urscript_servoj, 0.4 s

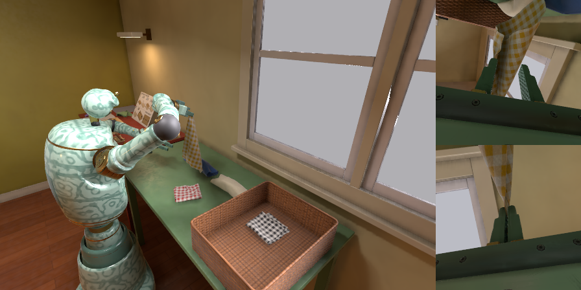R joints 149 43 -106 122 -130 74 -125, 529 -119 436, 85 22 -47, -25 97 -1, 2. L joints 71 58 -80 130 37 -13 40, 456 42 201, 42 -89 -18, 90 43 1, 36. Torso joints 283. Base. Camera -72 -1158 819, 54 72 -43, 80 -60 0
servoj([2.5957, 0.7506, -1.8443, 2.1344, -2.2637, 1.2891, -2.1902]) # right
rq_move(251) # right
servoj([1.2446, 1.0086, -1.3972, 2.2741, 0.6437, -0.2327, 0.6922]) # left
rq_move(172) # left
set_torso([0.283])
set_base([0.000, 0.000, 0.0000])

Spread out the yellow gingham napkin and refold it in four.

servoj([2.5142, 0.8375, -1.7848, 2.1072, -2.1074, 1.0827, -2.3936]) # right
rq_move(255) # right
servoj([1.3024, 1.0154, -1.4454, 2.2727, 0.6841, -0.2256, 0.6787]) # left
set_base([0.000, 0.000, -0.0001])
